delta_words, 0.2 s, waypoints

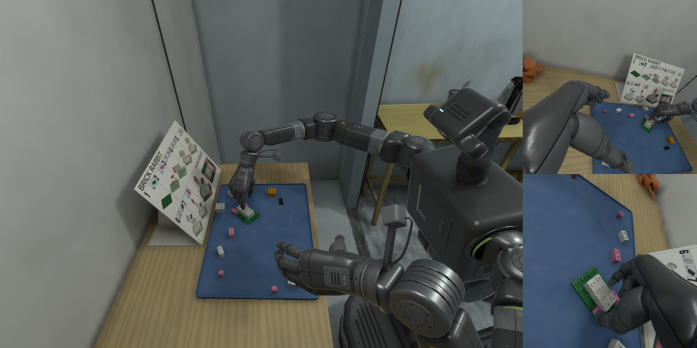R -95 727 762, -2 100 7, -39 5 -92, 27, tips 15 19 124, 15 78 126, 6 43 75, -10 40 66, -21 39 59. L 69 452 345, -7 54 84, 99 -3 11, 96, tips 15 12 123, 21 -106 124, 4 -106 125, -13 -107 122, -28 -104 102. Camera 789, -4 62 78, 100 6 0

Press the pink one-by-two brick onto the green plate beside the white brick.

R left 12 up 2 near 28 ccw 7 tipleft 7 close 2t500500500i500497499m500500500r500500500l500500500 L left 1 down 1
